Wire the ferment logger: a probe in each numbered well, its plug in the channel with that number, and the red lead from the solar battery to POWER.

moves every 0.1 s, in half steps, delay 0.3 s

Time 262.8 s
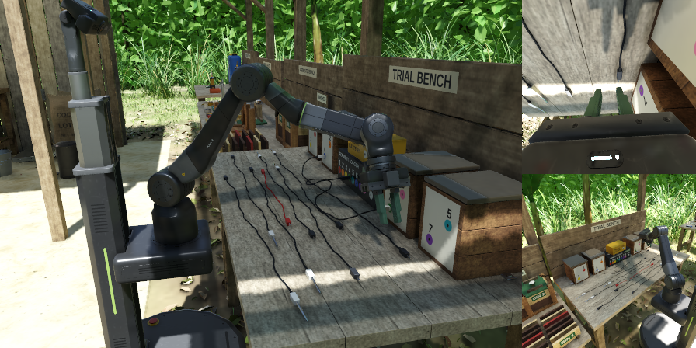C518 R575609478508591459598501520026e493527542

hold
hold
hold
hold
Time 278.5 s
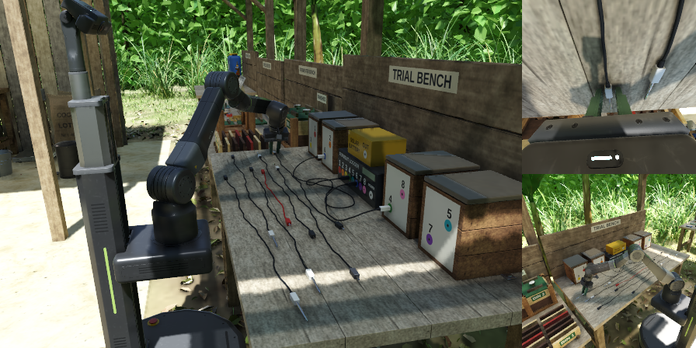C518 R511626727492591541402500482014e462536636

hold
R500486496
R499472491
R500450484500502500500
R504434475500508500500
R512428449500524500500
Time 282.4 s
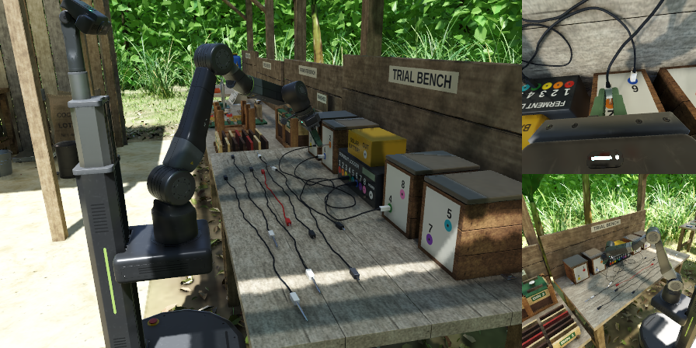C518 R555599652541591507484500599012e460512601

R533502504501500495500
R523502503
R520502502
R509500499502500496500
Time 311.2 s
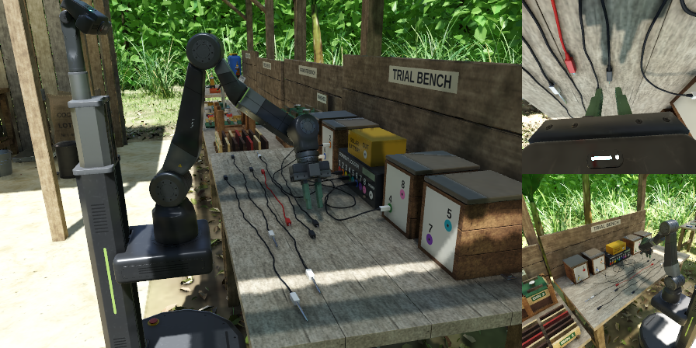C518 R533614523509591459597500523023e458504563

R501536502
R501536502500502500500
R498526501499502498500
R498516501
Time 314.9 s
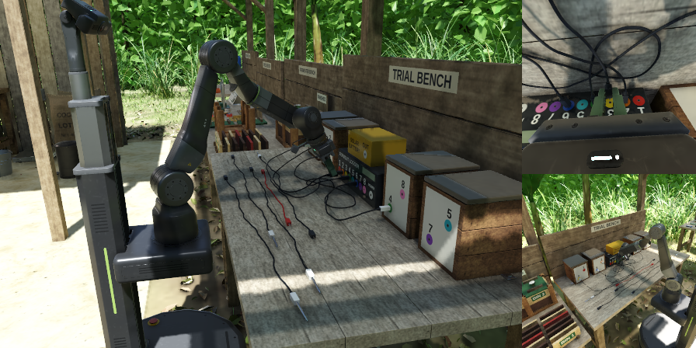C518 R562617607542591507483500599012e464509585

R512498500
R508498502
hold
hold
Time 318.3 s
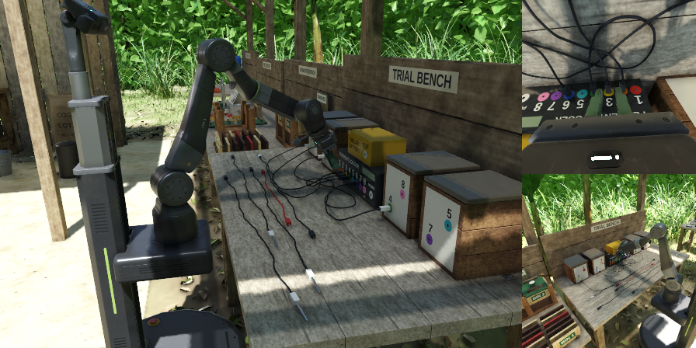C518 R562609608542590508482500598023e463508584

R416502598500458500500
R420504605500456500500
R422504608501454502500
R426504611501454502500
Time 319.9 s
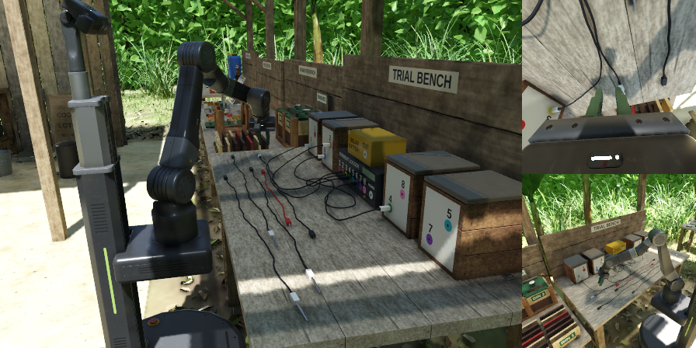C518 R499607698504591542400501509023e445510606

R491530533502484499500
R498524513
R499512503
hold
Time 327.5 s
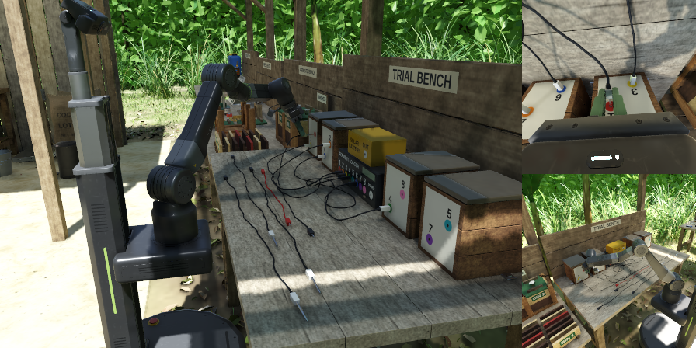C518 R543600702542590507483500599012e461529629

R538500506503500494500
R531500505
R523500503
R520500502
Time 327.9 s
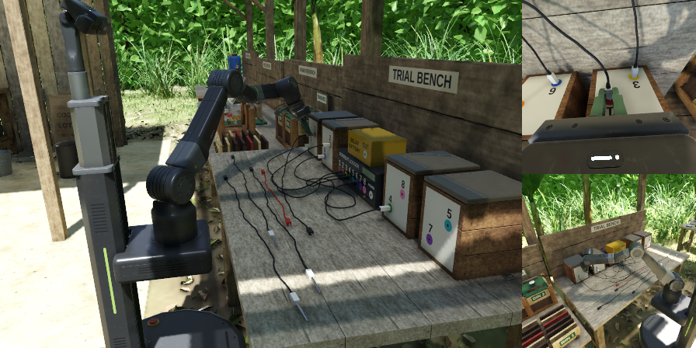C518 R551600703540591506484501599012e466535632

R507500500502498496500
R497498499
R496498498502500499500
hold
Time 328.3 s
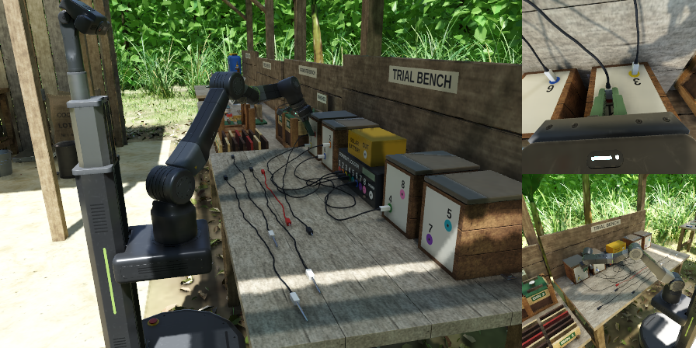C518 R553600703541591506484501599012e468536633

R498498497
hold
R498498497499500498511
hold
hold
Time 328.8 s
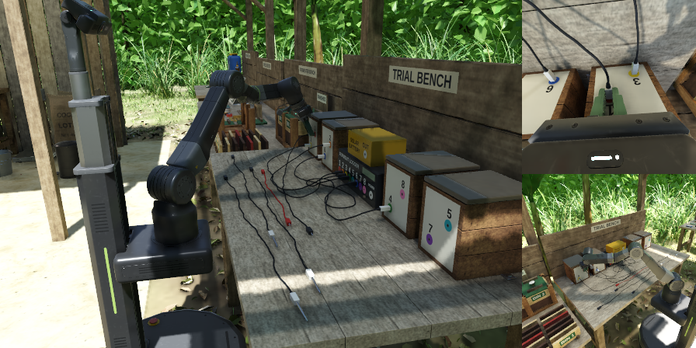C518 R553600703541591507484500599012e467535632

hold
R497494499
R492488498
R484478496
R470458492
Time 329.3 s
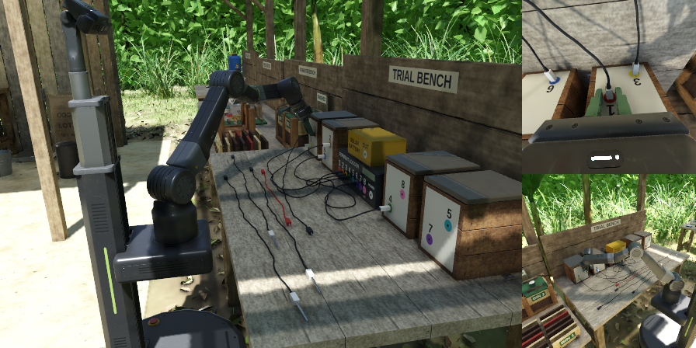C518 R553600703541591507484500599023e467535632

R458444483500502500500
R456448449500510500500
R462464411501520502500
R474486383501528502500
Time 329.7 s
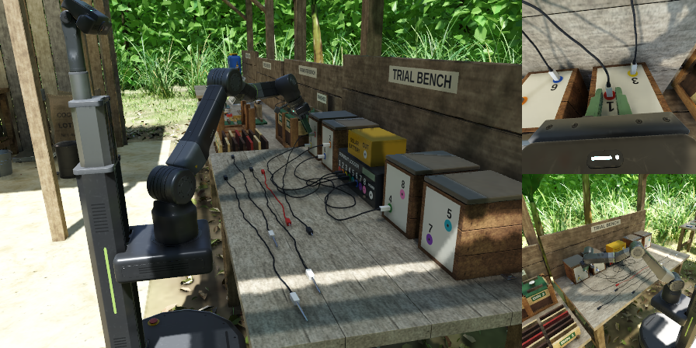C518 R549595703541591507484500599023e464532630

R485504370500532500500
R489514365500534500500
R488514364500534500500
R488512364498534501500
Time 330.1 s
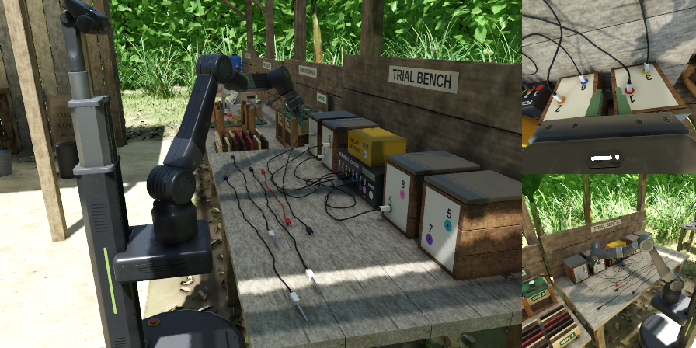C518 R542587686542591502497500600023e457519617

R489512365498534501500
R489514365498534501500
R488514364500534500500
R486514365500532500500
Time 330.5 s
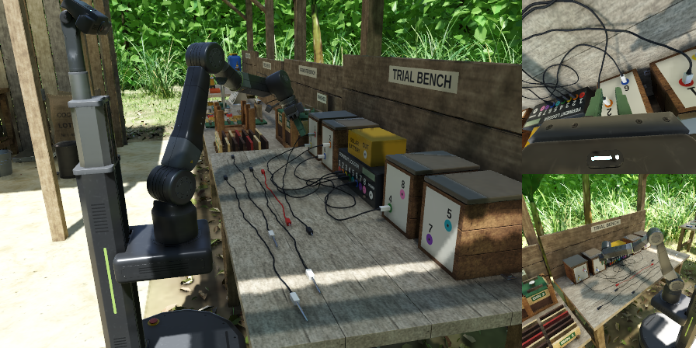C518 R540591657541591491522499598023e452510602

R487512366498532501500
R487512366497534499500
R489514365499534498500
R489514365500534500500
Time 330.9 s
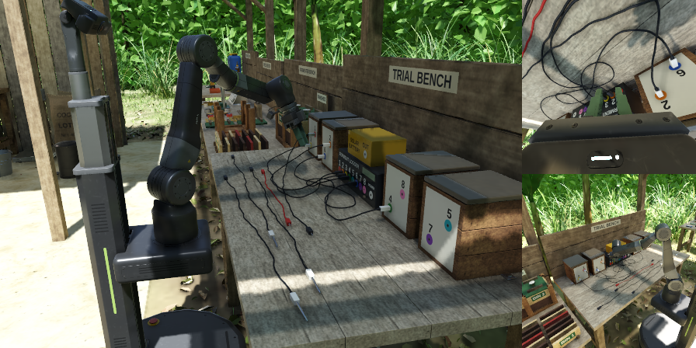C518 R537594627537591482546499589023e447504589

R487514366498534501500
R487514366498534501500
R487514366500532500500
R487514366500532500500
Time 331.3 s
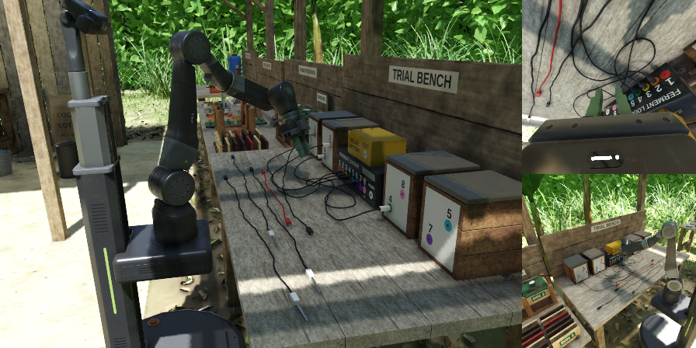C518 R535597598532591473567499575023e443502579

R488512368497534499500
R488512368497534499500
R488514368498534501500
R488514368498534501500
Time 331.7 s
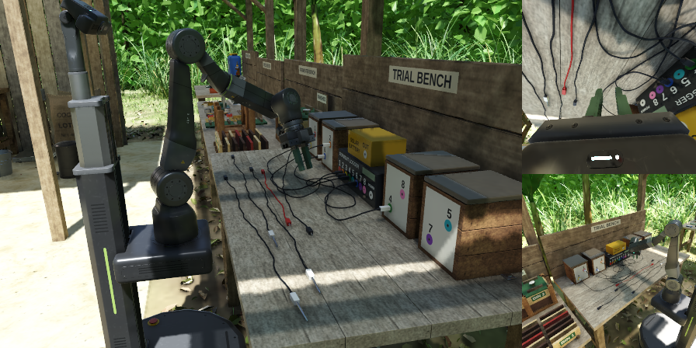C518 R532601569523591466583500556023e442500572

R489514370497532499500
R490514372497532499500
R490516379500530500500
R491526401500524500500
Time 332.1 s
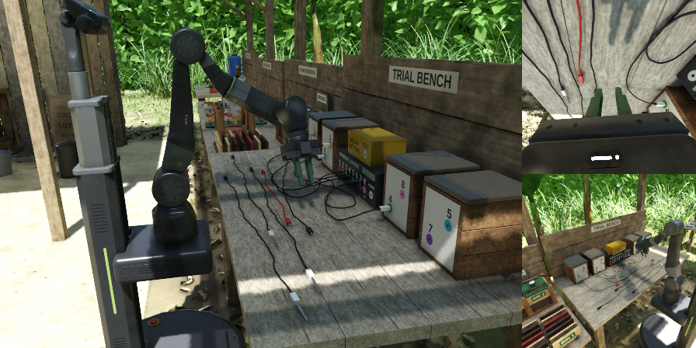C518 R529604540513591461594500533023e445501567

R495536429497518499500
R498534462497510499500
R499526487
R499512498
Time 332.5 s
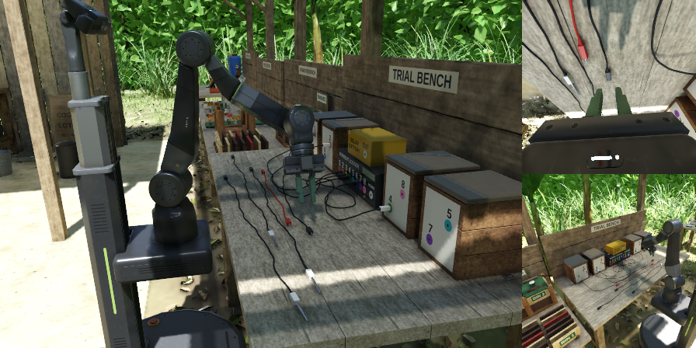C518 R527609515505591459599500511023e452503561

hold
hold
hold
hold
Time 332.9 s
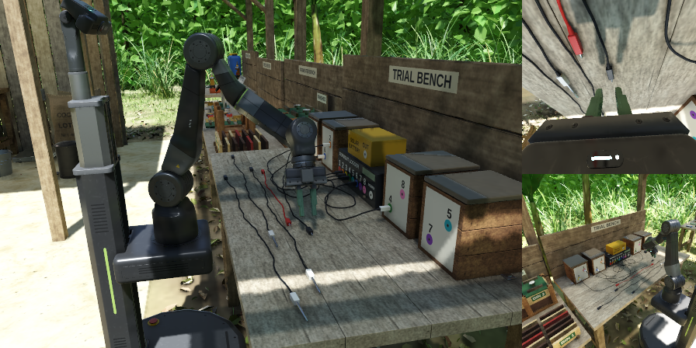C518 R527614510503591458600500507023e457504559

R499500503
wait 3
R499504503500498500500
R502512503500494500500
R503524505500490500500
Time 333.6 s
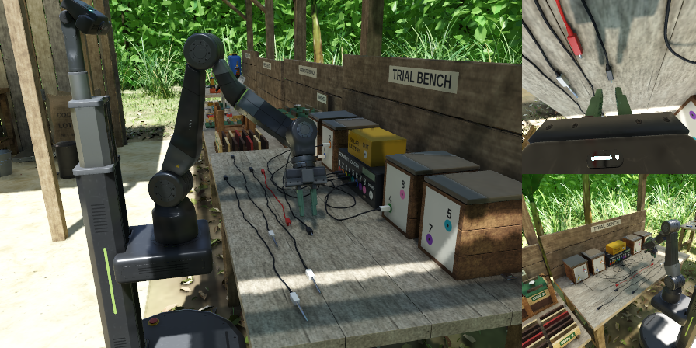C518 R527614510503591458600500507023e458504559

R506534506500486500500
R505536504500488500500
R501534502
R498526501
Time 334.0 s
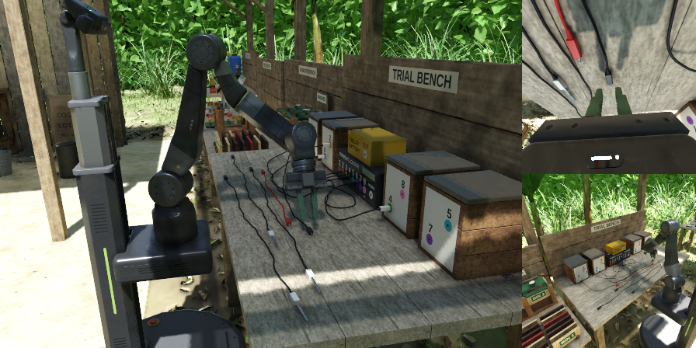C518 R528618511505591458599500513023e459505559

R498516501
hold
hold
R498498501500500500477
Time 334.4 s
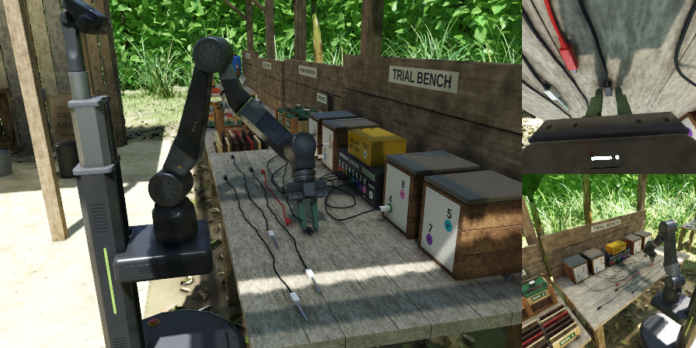C518 R528625511507591458599500516023e464507558

hold
hold
hold
hold
hold
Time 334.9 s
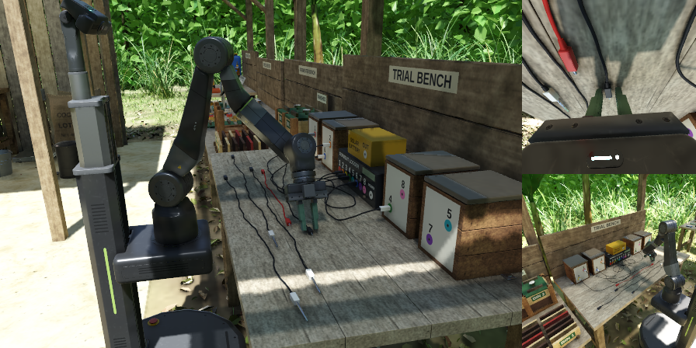C518 R528626511507591458599500517020e464507558

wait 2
R498490504
R497476506
R497456511500498500500
R500440521500496500500
R506430545500486500500
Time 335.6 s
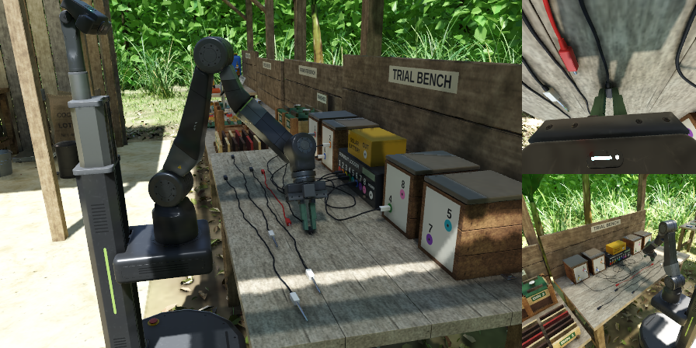C518 R528625512507591458599500517012e464507558

R510430573500474500500
R517446597500462500500
R523466614500454500500
R526480624500448500500
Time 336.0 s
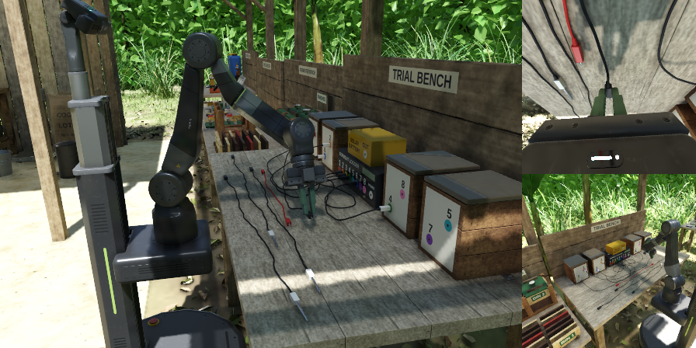C518 R528615515508591459598500519012e454503561

R527488626502446499500
R527494626503446501500
R527496626503446501500
R526498628502446499500
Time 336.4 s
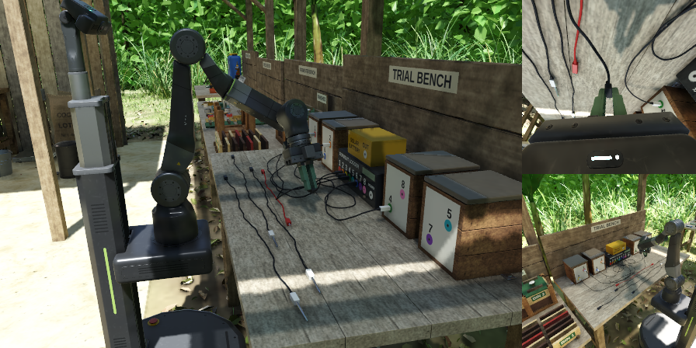C518 R533604540522590463585501552012e444501567

R524502629502446499500
R524506629500446500500
R526508628502444499500
R526516628503446501500
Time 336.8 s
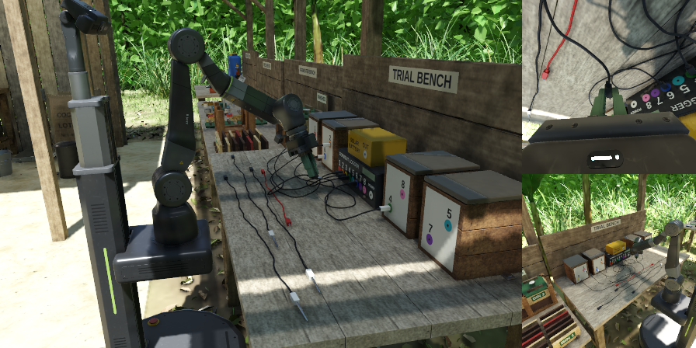C518 R539603568534591475558500581012e443501571

R525520627503446501500
R526528619500450500500
R526532605502456499500
R534534582502466499500
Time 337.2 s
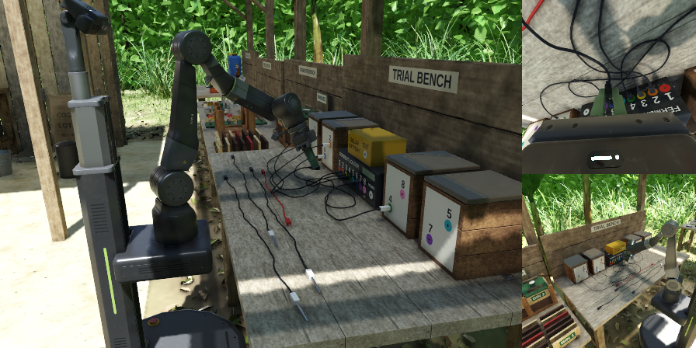C518 R544605596541591491521500598012e447502578

R540530557502476499500
R544526532
R543520514502496499500
R538514506
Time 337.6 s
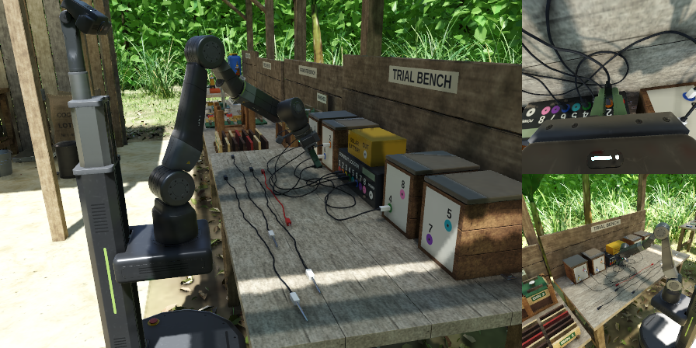C518 R549611617542591503491500600012e456506587

R533510504
R524506502
R519502501
R514498501
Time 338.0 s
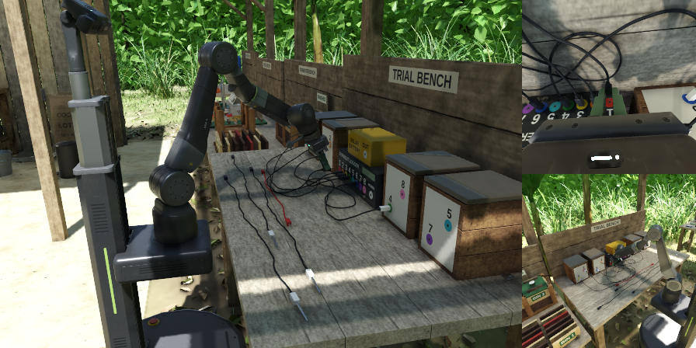C518 R559616624542591507483500599012e464511592

R512496500
R508498502
R504498502501500497500
hold
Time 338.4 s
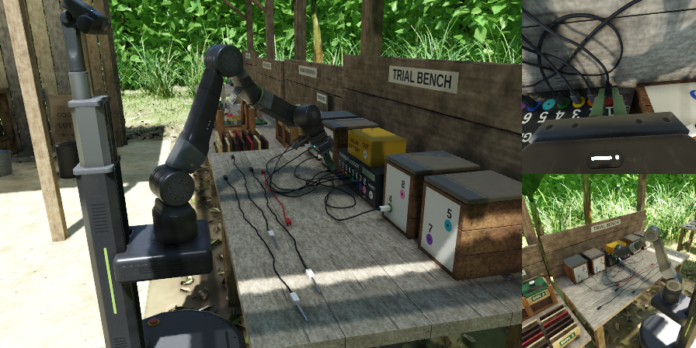C518 R564617624541591507484500599012e468513593

hold
R511498503
R521498504501498497500
R524498505501498495500
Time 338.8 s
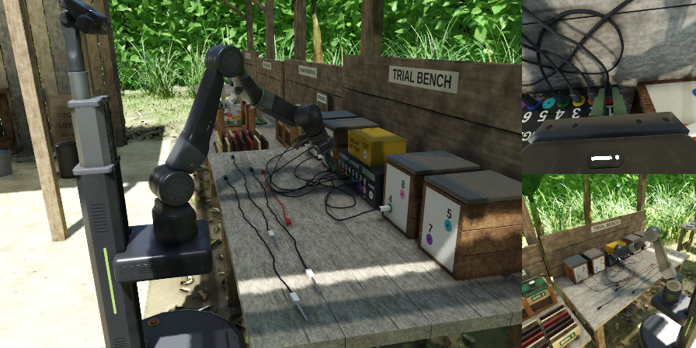C518 R565617624542591507484500599012e468513593

R525500506
R525500506
R516498504
R504498502502500496500
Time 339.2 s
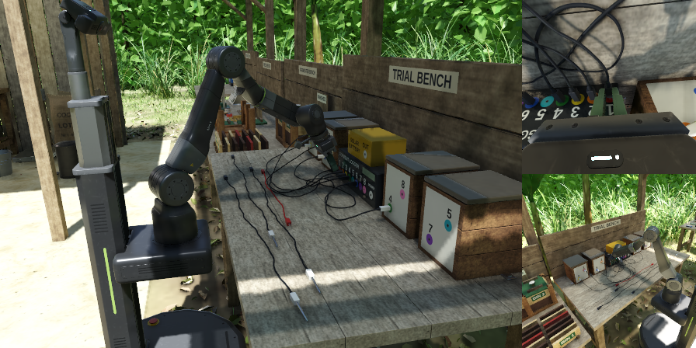C518 R566617624541591507484500599012e470514594

R494498501502500499500
R491498501
hold
hold
